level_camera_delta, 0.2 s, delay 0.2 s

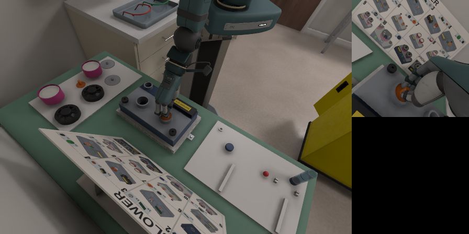R -3 461 346, -1 100 -3, -55 -3 -84, 3, tips 15 37 124, 24 54 125, 6 54 125. Base. Camera 563, 5 81 58, 100 -6 0

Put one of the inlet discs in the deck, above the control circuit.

R500508500500500500497t500508498i499496498m500496498 B500500500
